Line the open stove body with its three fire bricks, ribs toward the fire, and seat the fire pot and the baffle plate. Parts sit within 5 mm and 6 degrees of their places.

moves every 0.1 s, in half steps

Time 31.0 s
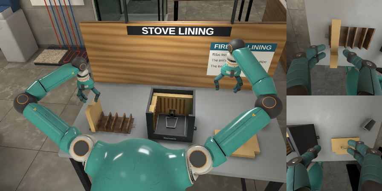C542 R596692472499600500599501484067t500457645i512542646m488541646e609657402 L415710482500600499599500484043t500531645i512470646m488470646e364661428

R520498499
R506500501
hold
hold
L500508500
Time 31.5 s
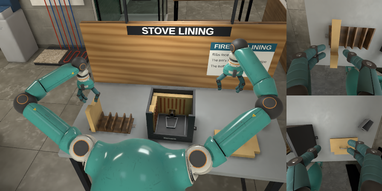C542 R597692472499600500599501484067t500457645i512542646m488541646e609657402 L414710482500600499599500484043t500531645i512470646m488470646e364661428

L502518500
L501532498
L501540498502502500500
L502542500
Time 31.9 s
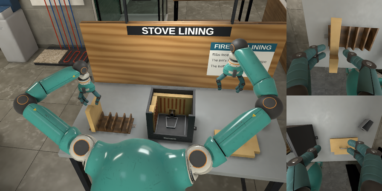C542 R597692472499600500599501484067t500457645i512542646m488541646e609657402 L415716482500600500599500484043t500531645i512470646m488470646e363663428

L500538500t500497500i500503500m500504500
L500528500t500489500i500511500m500512500
L500518500t500489500
Lt500489500i500511500m500511500
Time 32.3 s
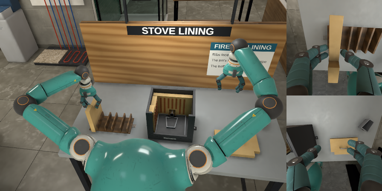C542 R597692472499600500599501484067t500457645i512542646m488541646e609657402 L415722482500600500599500483027t500522645i512478646m488478647e363664428

L500502500t500498500i500501500m500502500
Lt500490496i500507498m500508497
Lt500480490i500514494m500516493
Lt500476488i500518492m500520491
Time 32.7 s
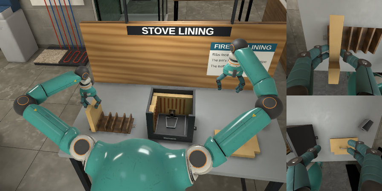C542 R597692472499600500599501484067t500457645i512542646m488541646e609657402 L415722482500600500599500483022t500519645i512480646m488481646e363664428

Lm500519492
Lt500475488i500520492m500521491
Lm500521492
hold
L500498498
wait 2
L500498500
hold
L500490500
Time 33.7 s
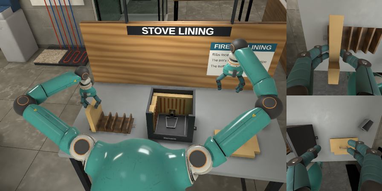C542 R597692472499600500599501484067t500457645i512542646m488541646e609657402 L415722482500600500599500483021t500519644i512481646m488481646e363664428

L500474500
L502450500
L502422500
L509412496
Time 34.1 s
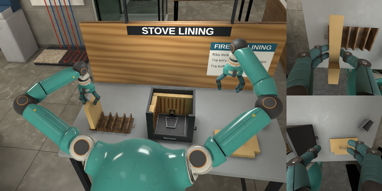C542 R597691472499600500599501484067t500457645i512542646m488541646e609657402 L415713482500600500599500483021t500519644i512481646m488481646e364663428

L526418489e520468507
L549430480
L573440470
L586452465
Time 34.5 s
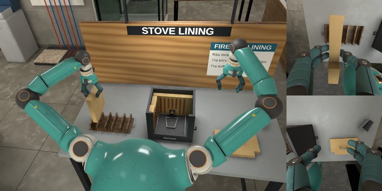C542 R597692472499600500599501484067t500457645i512542646m488541646e609657402 L425697478500600500599500483021t500519644i512481646m488481646e369656431

L592454463e549456523
L594454463e554452520
L593454461
L594454463e560464528
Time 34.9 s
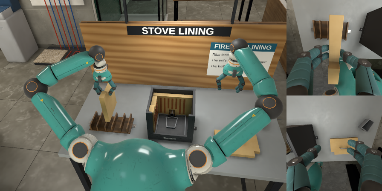C542 R597692472499600500599501484067t500457645i512542646m488541646e609657402 L445688470500600500599501483021t500519644i512481646m488481646e380646435

L593452467500500498500
R500500500 L594450473499500494500
L593450477498500490500
L592448480497500486500
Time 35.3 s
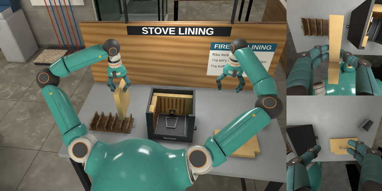C542 R597692472499600500599501484067t500457645i512542646m488541646e609657402 L465678464503600500599497484021t500519644i512481646m488481646e395639441

L592448482496500484500e565470505
L592454482497500486500
L595460477497500488500e571486513
L595474475500500490500e570494518
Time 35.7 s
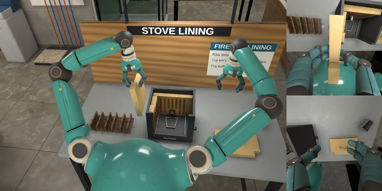C542 R597691472499600500599501484067t500457645i512542646m488541646e609657402 L486668459512599497598487484021t500519644i512481646m488481646e410634443

L592494480500500492500e569494512
L587514487499500494500e566496509
L583532496e565504513
L580550507499500496500e560512518
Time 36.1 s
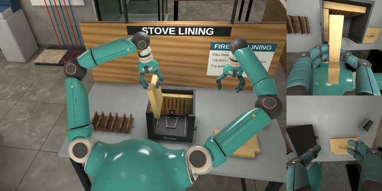C542 R597691472499600500599501484067t500457645i512542646m488541646e609657402 L505671456516599496597484484021t500519644i512481646m488481646e425634445

L578564514e558518519
L575574519
L577576518
L570572518501500496500
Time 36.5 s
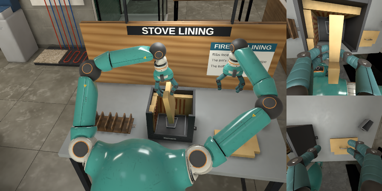C542 R597691472499600500599501484067t500457645i512542646m488541646e609657402 L522687460517599496597483484021t500519644i512481646m488481646e439639450

L558572517501500494500
L538572513500500490500
L517570510499500488500
L504560507497500488500e479524522
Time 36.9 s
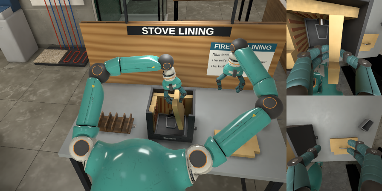C542 R597691472499600500599501484067t500457645i512542646m488541646e609657402 L531703463523597496596477484021t500519644i512481646m488481646e443647455

L499542504498500490500e481516515
L499522502e487508507
L498508500e493504504
Le496500501
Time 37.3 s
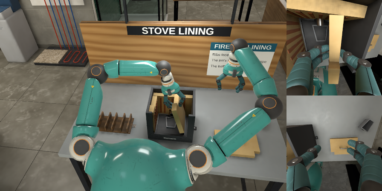C542 R597691472499600500599501484067t500457645i512542646m488541646e609657402 L531709463526596495595473484021t500519644i512481646m488481646e441649457

L500496500500500498500t500476489m500522491
L500498500
hold
hold
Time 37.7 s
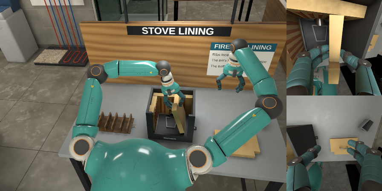C542 R597692472499600500599501484067t500457645i512542646m488541646e609657402 L531709463527596494595472484021t500519644i512481646m488481646e441649457

L500498502502500500500
L505498503
L509498504502500501500
L517498502
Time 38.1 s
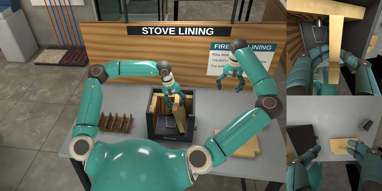C542 R597691472499600500599501484067t500457645i512542646m488541646e609657402 L532709464527596496595473484021t500519644i512481646m488481646e442649457

L526502498
L534502496
L534504494
L528508495
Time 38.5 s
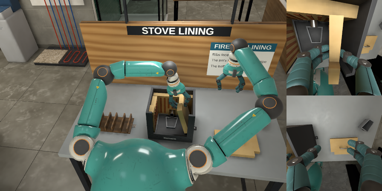C542 R597691472499600500599501484067t500457645i512542646m488541646e609657402 L538710463526596496595474483021t500519644i512481646m488481646e449651456

L514516499
L504522499
L498524500
L498520500
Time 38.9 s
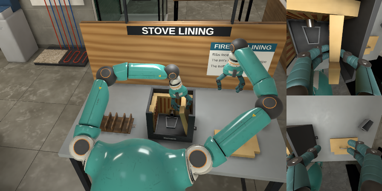C542 R597691472499600500599501484067t500457645i512542646m488541646e609657402 L540715463526596496595474483021t500519644i512481646m488481646e451653457

L500514502
L500506500
L498502500
hold
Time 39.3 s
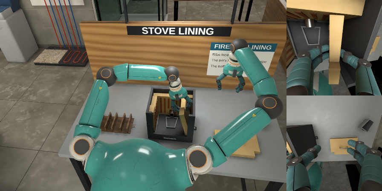C542 R597691472499600500599501484067t500457645i512542646m488541646e609657402 L540717463526596496595473483021t500519644i512481646m488481646e450653458

hold
L502500500499500494500t500481492i500515495m500517494
L502498500499500486500t500493498i500505499m500506499e477498506
L504494501496500476500t500501500i500499500m500499500
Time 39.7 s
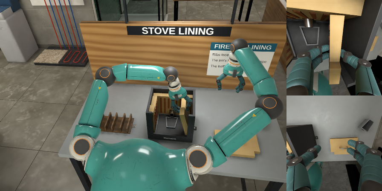C542 R597692472499600500599501484067t500457645i512542646m488541646e609657402 L540717463531595495594469484022t500520645i512481646m488481646e448653458

L508490500495500470500t500501499i500498500m500498500
L508488500494500466500t500500499
L508488498493500465500
L506488499493500465500
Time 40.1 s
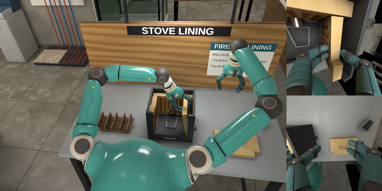C542 R597691472499600500599501484067t500457645i512542646m488541646e609657402 L543715463552585492584447486028t500523645i512478646m488478647e438657462

L506490499494500466500
L506492499493500473500i500501500
L504496499495500481500t500501500i500500501m500499500
L502498500497500488500t500502501
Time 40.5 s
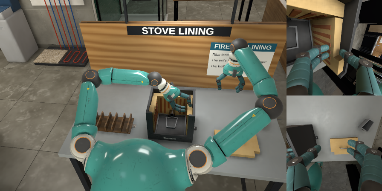C542 R597691472499600500599501484067t500457645i512542646m488541646e609657402 L544713463568572489571431488025t500521644i512479646m488479646e430662465

hold
Li500499500
hold
L500500502
hold
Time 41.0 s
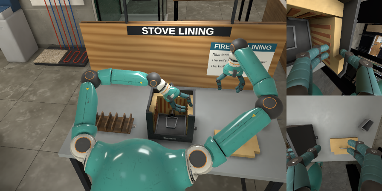C542 R597691472499600500599501484067t500457645i512542646m488541646e609657402 L544712463570571488570429489028t500523645i512478647m488478646e429663466

R506506501 L500492500501500504500
R516514500500504498500 L498478499502500508500
R537530499500510498500 L490462500502500516500
R555548497500518500500e515514484 L476450504504500524500
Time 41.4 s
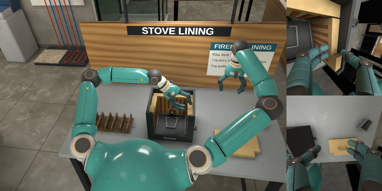C542 R601695472500600500598500481067t500457645i512542646m488541646e610659401 L543708463565575489574434488028t500523645i512477647m488478646e430659464

R569560497502522500500 L456448505505500528500
R574562498502522500500 L432460506505500528500e477454475
R574566498500522500500 L411474514504500526500
R572564499500522500500 L400482514504500526500
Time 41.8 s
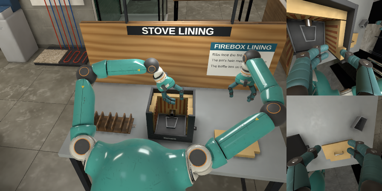C542 R617708471500600500594500465067t500457645i512542646m488541646e614663398 L529700464549587492585450486029t500523645i512477647m488478646e426651459

R576566498501524498500 L397488515504500526500
R576564498501524498500 L399486514504500526500
R573564497502522500500 L399488514504500526500e452482479
R574564498502522500500 L396488513504500526500e451484477
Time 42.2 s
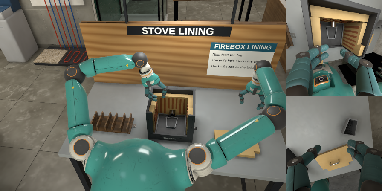C542 R633722471500600501586500449067t500457645i512542646m488541646e616669398 L506697468532594495593467485029t500523645i512477647m488478646e414647456

R574564498501522498500 L398486513504500524500e454488478
R572562499500522498500 L399488514504500524500e452492479
R560552500502518500500 L399488516504500524500e454494478
R543540500502514500500 L397488515502500524500e455496478
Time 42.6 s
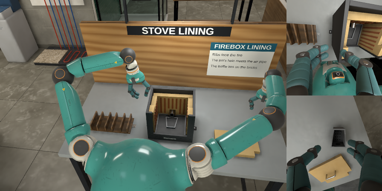C542 R648735471501600501577500436067t500457645i512542646m488541646e616674402 L484694471516599498597484484029t500523645i512477647m488478646e403645451

R524522498 L406488513502500524500
R510506500500504498500 L422488511503500522500
L448492507504500516500
R500500500500500500500 L476496504502500508500
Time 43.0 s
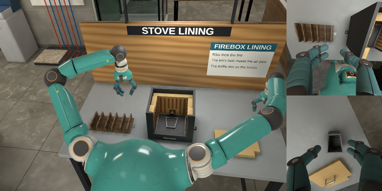C542 R651738470501600501575500433067t500457645i512542646m488541646e616676403 L467692473501600500599499484029t500523645i512477647m488478646e397645447

hold
hold
hold
hold
hold
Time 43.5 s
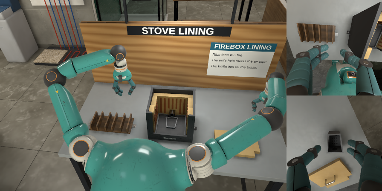C542 R651738470501600501575500434067t500457645i512542646m488541646e616676403 L466692473500600500599500484029t500523645i512477647m488478646e397645447

hold
hold
R498514499 L500502500
R495528495
R497538495
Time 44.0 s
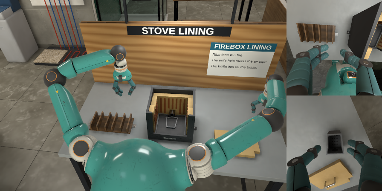C542 R650742470501600501575500434067t500457645i512542646m488541646e616676402 L466692473500600500599500484029t500523645i512477647m488478646e397645447

R500540498t500505500i500496500m500496500
R500534500t500512500i500488500m500488500
R500524500t500512500i500488500m500488500
Rt500512500i500488500m500488500
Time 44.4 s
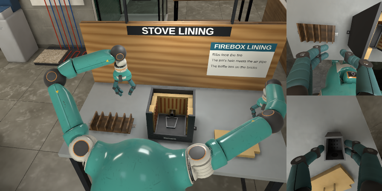C542 R651748470501600501575500434047t500468645i512532647m488532646e617679402 L466692473500600500599500484029t500523645i512477647m488478646e397645447

R500502500500502500500t500502500i500499500m500498500
R498500500t500509497i500494498m500492498
Rt500520494i500487496m500484496
Rt500525491i500482495m500478494
hold
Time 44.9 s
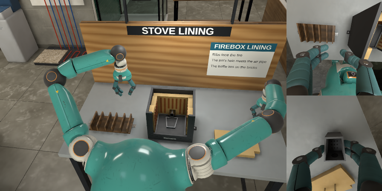C542 R650749470501600501574500433042t500470645i512528646m488531646e617679403 L466692473500600500599500484029t500523645i512477647m488478646e397645447

Rt500527490i500480494m500475493
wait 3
R502488500
R500476498500498500500e496486499
R487456499502490500500
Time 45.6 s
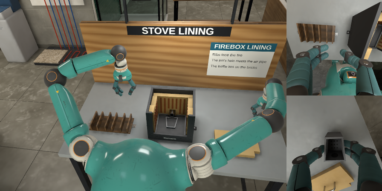C542 R650746469501600501575500434042t500471645i512528646m488531646e617678402 L466692473500600500599500484029t500523645i512477647m488478646e397645447

R471440499500478500500
R448434496500460500500
R428438493500444500500 L500500500
R418440491500436500500
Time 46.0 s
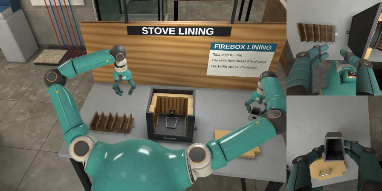C542 R638733468501600502592499462042t500471645i512528646m488531646e617672396 L466692473500600500599500484029t500523645i512477647m488478646e397645447

R413440490498432500500
R413440490498432500500e498476482
R413440490498432500500
R414440492498432500500
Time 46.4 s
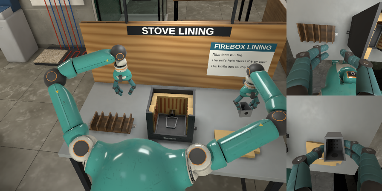C542 R619720466501600501599499512042t500471645i512528646m488531646e617668391 L466692473500600500599500484029t500523645i512477647m488478646e397645447

R413442490498432500500
R414440492499432502500
R414440492499434502500
R413440490499434502500
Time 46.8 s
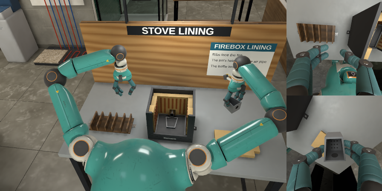C542 R600707465501600501581499559042t500471645i512528646m488531646e616665392 L466692473500600500599500484029t500523645i512477647m488478646e397645447

R413440490498432500500
R412442493500432500500e480472521
R412446493500432502500e478470526
R410452493499432502500e476472528
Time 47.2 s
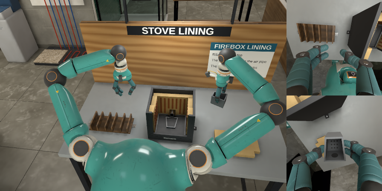C542 R581696463500600501541499591042t500471645i512528646m488531646e612659396 L466692473500600500599500484029t500523645i512477647m488478646e397645447

R408462496498434500500e474476535
R403476499500434500500e471478540
R400486502500432500500e467480543
R396496505500432500500e462482548
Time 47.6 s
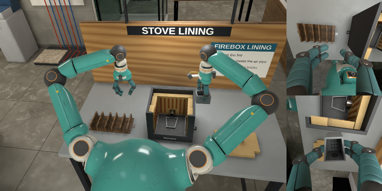C542 R560691463500600500492500600042t500471645i512528646m488531646e606654405 L466692473500600500599500484029t500523645i512477647m488478646e397645447

R394502505499432502500e458486554
R394504505499432502500e454486555
R397508507500432502500e452490555
R409516506500434500500e455496550
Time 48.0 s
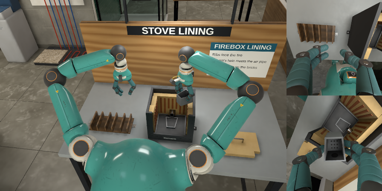C542 R537693464500600500444500583042t500471645i512528646m488531646e596651416 L466692473500600500599500484029t500523645i512477647m488478646e397645447

R421530507500436500500e460506547
R442548506500438502500e475518539
R458566506500438502500e488530534
R479582507500440502500e499540529
